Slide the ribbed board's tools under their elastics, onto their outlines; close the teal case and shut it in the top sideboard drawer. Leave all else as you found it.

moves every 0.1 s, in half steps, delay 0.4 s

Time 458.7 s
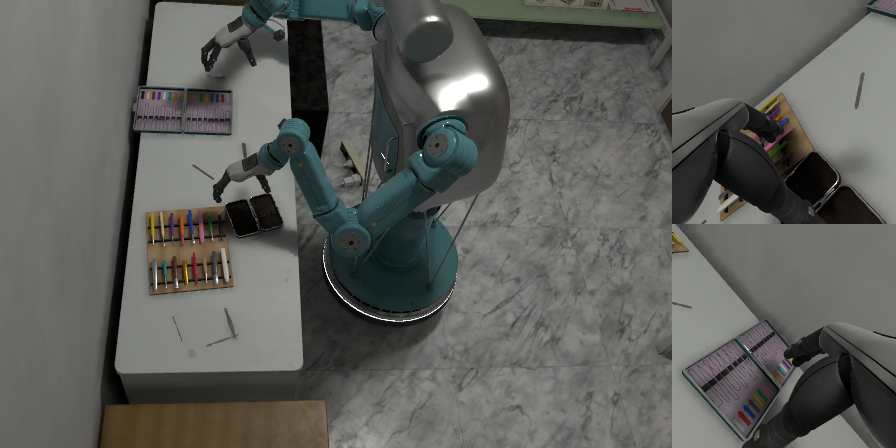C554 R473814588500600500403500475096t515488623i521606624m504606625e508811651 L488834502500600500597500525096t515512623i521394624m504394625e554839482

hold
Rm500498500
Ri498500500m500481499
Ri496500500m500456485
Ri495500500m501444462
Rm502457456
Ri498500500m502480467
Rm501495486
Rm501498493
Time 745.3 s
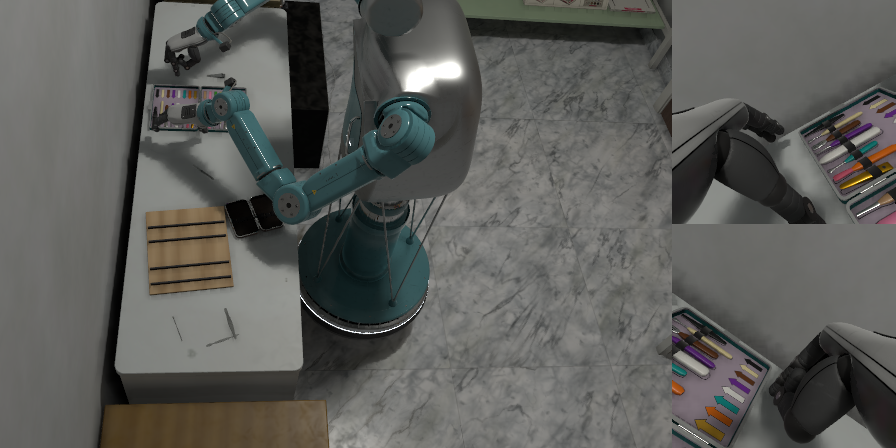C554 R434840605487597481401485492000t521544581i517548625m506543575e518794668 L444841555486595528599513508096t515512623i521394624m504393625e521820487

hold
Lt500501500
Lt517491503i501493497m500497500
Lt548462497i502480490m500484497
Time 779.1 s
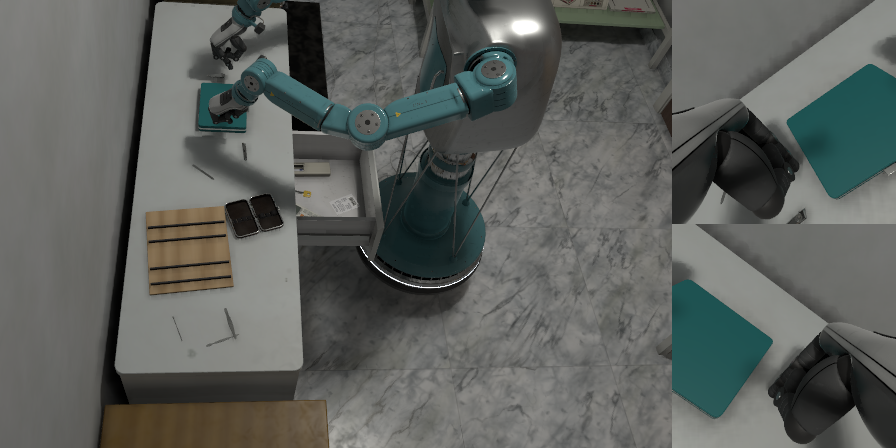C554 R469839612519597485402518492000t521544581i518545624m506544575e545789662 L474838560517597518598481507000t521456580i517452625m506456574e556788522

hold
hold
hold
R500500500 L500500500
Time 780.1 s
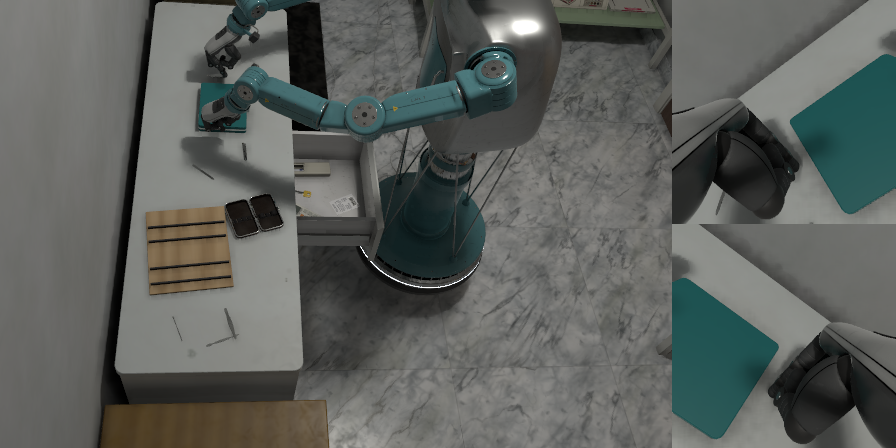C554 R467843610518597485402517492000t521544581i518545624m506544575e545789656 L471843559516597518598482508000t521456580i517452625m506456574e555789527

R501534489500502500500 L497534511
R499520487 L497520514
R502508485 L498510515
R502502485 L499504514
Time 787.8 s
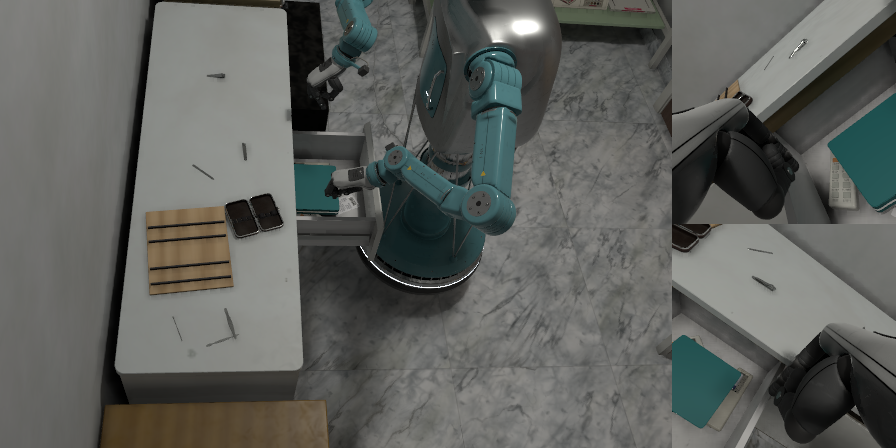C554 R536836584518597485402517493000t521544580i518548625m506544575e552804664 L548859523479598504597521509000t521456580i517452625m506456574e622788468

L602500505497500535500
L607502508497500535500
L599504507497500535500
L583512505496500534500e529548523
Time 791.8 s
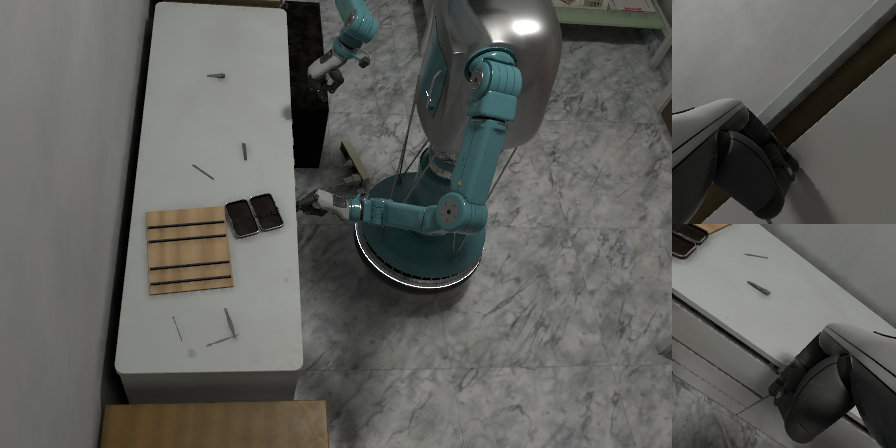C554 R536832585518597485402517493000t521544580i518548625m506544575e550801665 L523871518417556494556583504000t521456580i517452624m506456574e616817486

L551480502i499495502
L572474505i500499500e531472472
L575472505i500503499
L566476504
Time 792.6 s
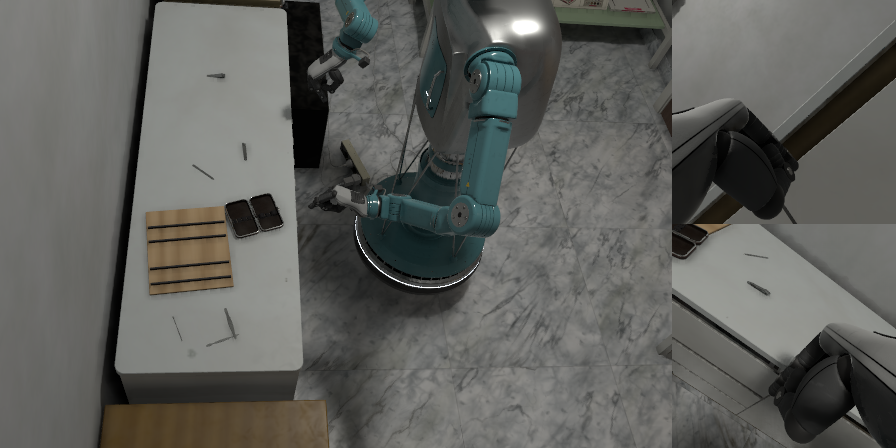C554 R536832585518597485402517493000t521544580i518548625m506544575e550801665 L536866519418556494556583504000t521456580i517452625m506456574e622811481

Li500498501
Li500498501
hold
hold
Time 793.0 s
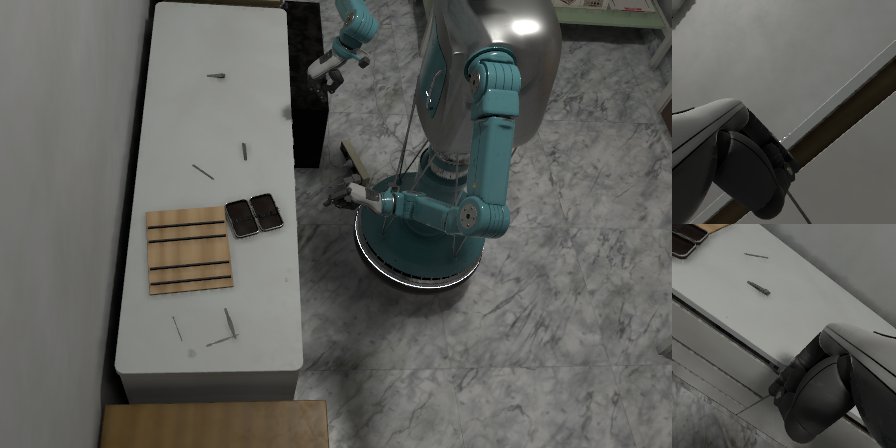C554 R536832585518597485402517493000t521544580i518548625m506544575e550801665 L543863520418556494556583504000t521456580i518455624m506456574e625809478

hold
hold
hold
hold
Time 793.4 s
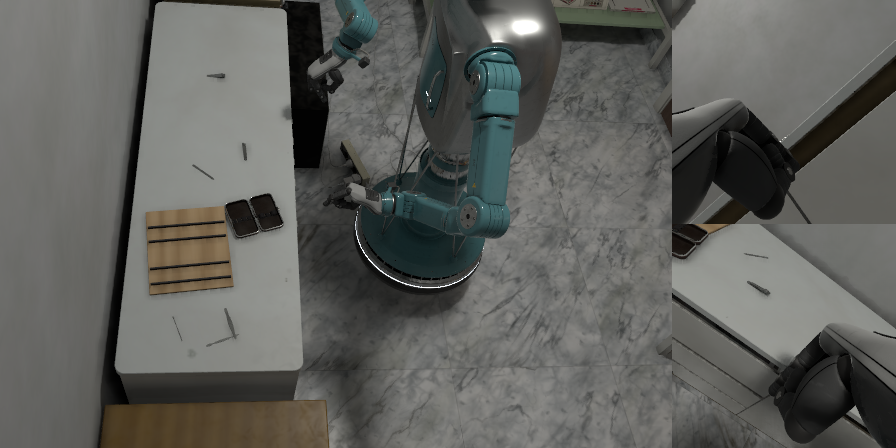C554 R536832585518597485402517493000t521544580i518548625m506544575e550801665 L543863520417556494556583504000t521456580i518453624m506456574e625809478

hold
hold
hold
hold
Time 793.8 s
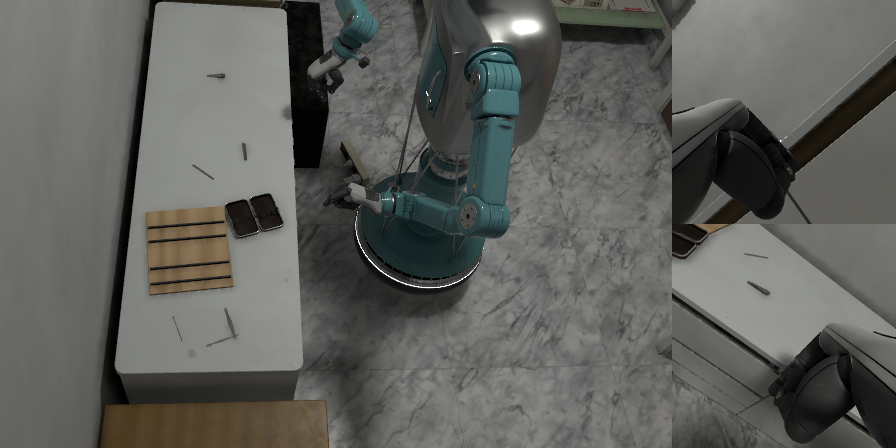C554 R536832585518597485402517493000t521544580i518548625m506544575e550801665 L543863520417556494556583504000t521456580i518453624m506456574e625809479

hold
hold
hold
hold
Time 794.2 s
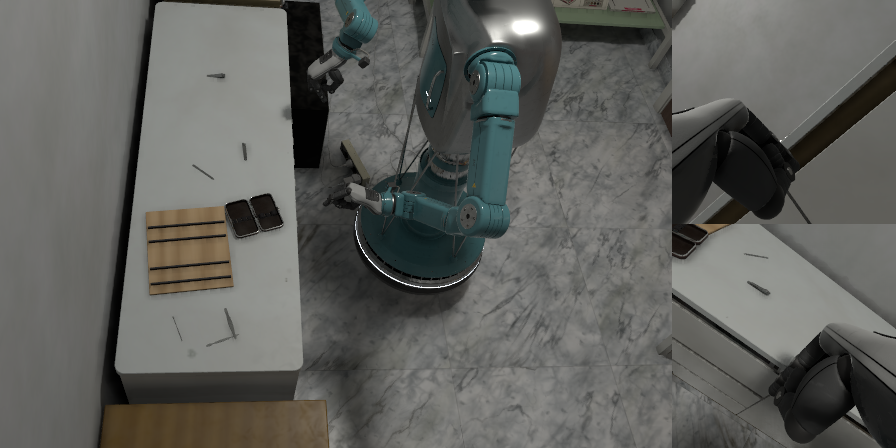C554 R536832585518597485402517493000t521544580i518548625m506544575e550801665 L543863520417556494556583504000t521456580i518453624m506456574e625809479

done
